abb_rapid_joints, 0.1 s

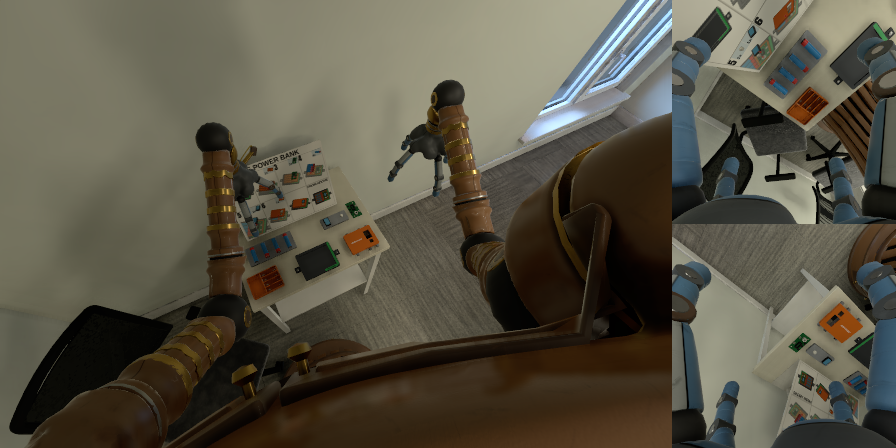R joints 66 29 -49 97 24 -115 -100, 599 -542 311, -1 1 -100, 0 100 1, 195, tips 0 -110 179, 109 0 179, 0 109 179, -109 0 179. L joints -24 25 9 91 -4 -116 104, 680 51 304, -1 1 -100, 0 -100 -1, 195, tips 0 110 179, 110 0 179, 0 -110 179, -110 0 179. Torso joints 660. Base. Camera 109 -37 1085, 45 -17 -88, -37 -93 0
T_ROB_R: MoveAbsJ [66.2,29.4,-49.3,97.2,24.4,-115.1,-99.9], vmax, fine, tool0;
T_ROB_R: g_MoveTo 195.4;
T_ROB_R: Set_thumb [0.0,-109.6,178.9];
T_ROB_R: Set_index [109.4,0.0,179.0];
T_ROB_R: Set_middle [0.0,109.4,179.0];
T_ROB_R: Set_ring [-109.4,0.0,179.0];
T_ROB_L: MoveAbsJ [-23.7,25.3,8.7,90.9,-4.3,-115.7,103.9], vmax, fine, tool0;
T_ROB_L: g_MoveTo 195.4;
T_ROB_L: Set_thumb [0.0,109.8,178.8];
T_ROB_L: Set_index [109.9,0.0,178.8];
T_ROB_L: Set_middle [0.0,-109.8,178.8];
T_ROB_L: Set_ring [-109.8,0.0,178.8];
Set_torso [659.5];
Set_base [0.0,0.0,0.0];

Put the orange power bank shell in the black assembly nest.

T_ROB_R: MoveAbsJ [66.3,29.0,-49.5,98.2,24.1,-115.5,-99.6], vmax, fine, tool0;
T_ROB_L: MoveAbsJ [-23.5,24.8,8.9,91.7,-4.0,-115.8,103.6], vmax, fine, tool0;
Set_base [2.2,-2.5,-0.4];
